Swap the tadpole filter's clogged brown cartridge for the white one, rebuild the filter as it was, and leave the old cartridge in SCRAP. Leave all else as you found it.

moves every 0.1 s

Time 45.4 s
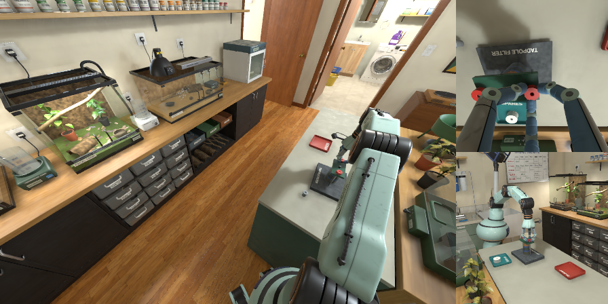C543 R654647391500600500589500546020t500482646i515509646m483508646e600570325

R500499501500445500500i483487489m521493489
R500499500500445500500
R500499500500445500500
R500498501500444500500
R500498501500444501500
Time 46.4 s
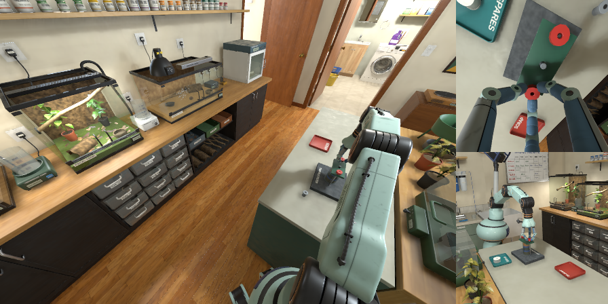C543 R654646391500600500420500561020t500482646i516508646m485509646e599569325

Rt500515493i480488488m518490489
Rt500510495i486491492m513494493
R500500500500500500500
hold
hold
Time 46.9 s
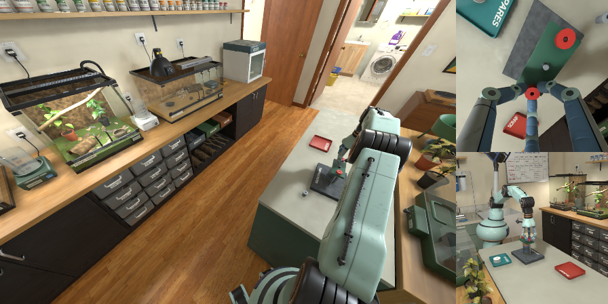C543 R654646391500600500418501557020t500482646i517508647m485509646e599569325

R500490500
R499481500500501500500
R494481503500505500500
R487488506500511500500
R477502510500522500500i485492492m513494493
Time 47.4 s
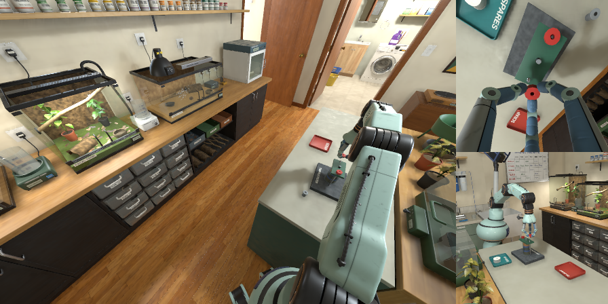C543 R651639393500600500423500563020t500482646i517508647m485509646e598566325

R469514514500532500500
R467522515499541500500t500511495i484491491m514493492
R469526514499547500500t500512494i482490490m516492491
R470530513500549500500t500514494i480489489m518491490
R472531513500549500500t500515493i479488488m519490489
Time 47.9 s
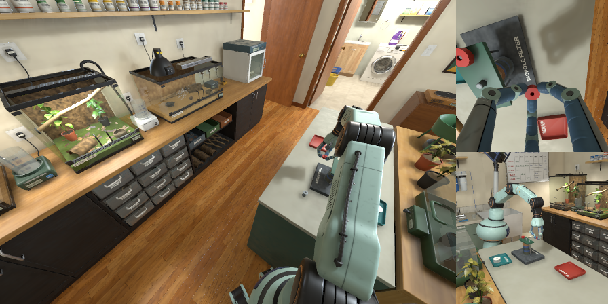C543 R634651400500600499489501599020t500482646i516509647m485509646e589566330

R474533512500549500500i480488488
R477535511500548500500
R479537509500542500500
R483537508500535500500
R488535505500524500500
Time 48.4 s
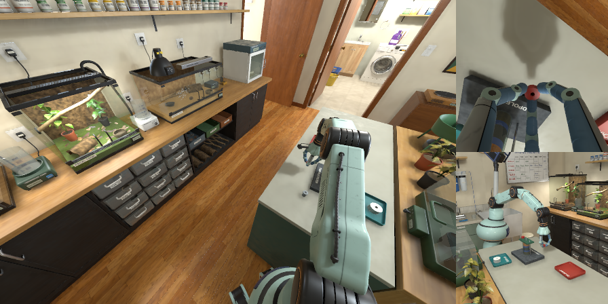C543 R622670406500600499566501576020t500483646i516509646m484509646e585575336

R494531503500513500500
R498523502501506500500t500512494i483489490m516493491
R499515500t500510496i486490493m513494494
hold
R500502500i486491492
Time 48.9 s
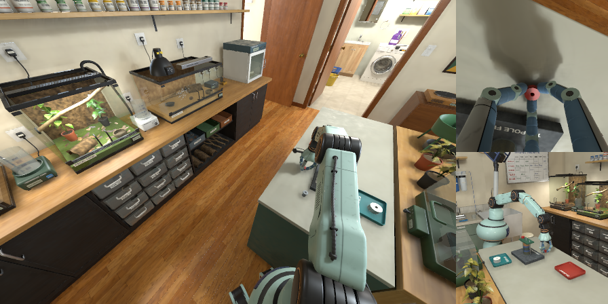C543 R620681407500600500575500566020t500482646i516509647m484509646e585580338

R500502500t500512495i484490491m516493492
Rt500514493i482489489m518492490
Rt500511495i486491492m514493493
Rt500504499i495497498m505498498
Rt500499500i501501500m499501500
Rt500496500i503501500m497502500
Rt500495500i504502500m496503500
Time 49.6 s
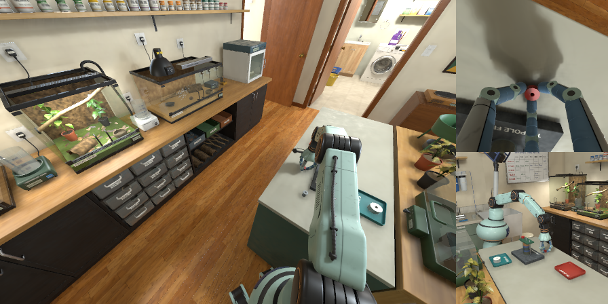C543 R620681407500600500575500566025t500480646i518510646m482510646e585581338

Rt500494500i506503500m495503500
hold
hold
R500498500i503502500
R500491500
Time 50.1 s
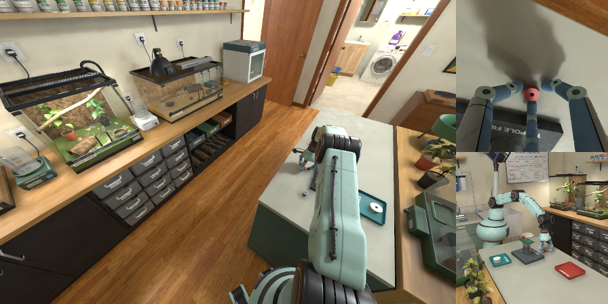C543 R620681407499600500575501567036t500474646i523513646m478513646e585581337

R500482500i500500501
R501470499500503500500i499499500
R502461497500509500500
R504458493499519500500m500500501
R506459489499529500500i499500500
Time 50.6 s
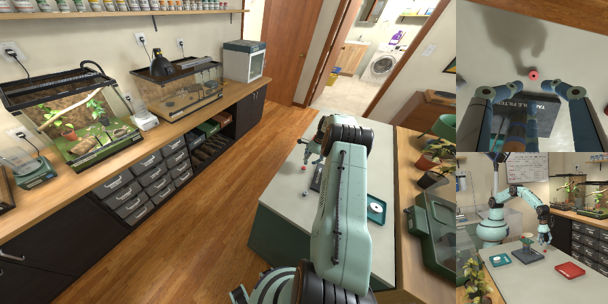C543 R622662405500600500587501550036t500474646i523513646m477513646e584570334

R510462483500539500500
R513465478500546500500m501500500
R515470474499548500500
R517474470499550500500
R519480467499550500500
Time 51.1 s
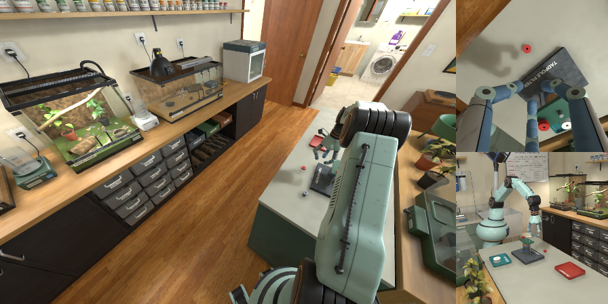C543 R629645391500600501594501465035t500474646i522513647m478513647e584552324

R520485465499549500500
R521490464500544500500
R521493464500537500500
R517496471499526500500
R513499479499516500500
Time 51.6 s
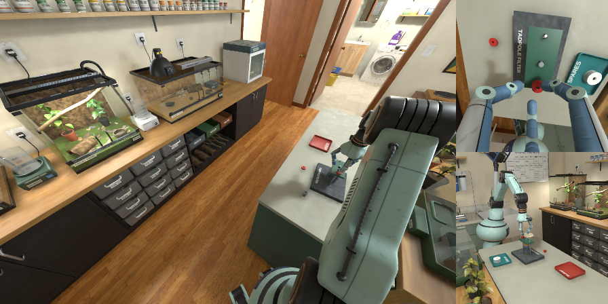C543 R640641374500600501551501414035t500474646i522513647m478513647e587542314

R506500489499507500500
hold
hold
R500500501
R500502501
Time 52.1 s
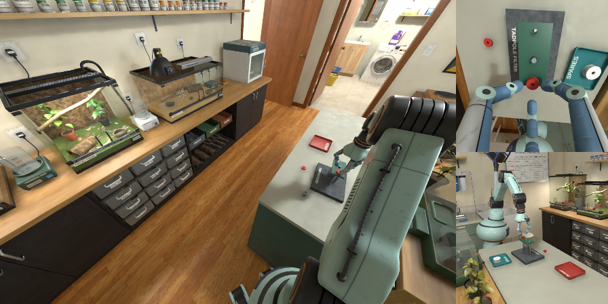C543 R641641372500600500548501412035t500474646i522513647m478513647e588541313

R501509501
R501515502t500504500i496497500m505497500
R501517502500502500500
R500514501500503500500t500504500i496497500m505497500
R500508499500501500500t500504500i496498500m505497500
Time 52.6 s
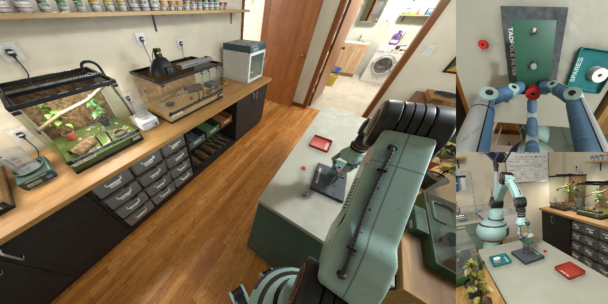C543 R641648372499600500546500411026t500479646i518510647m482510647e589544315

R500503500501498500500t500504500i496498500m500500499
Rt500504500i500501500
R500500500500499500500t500504500
R500500500t500502499i495497498m506497498
Rt500508496i486492493m514492494
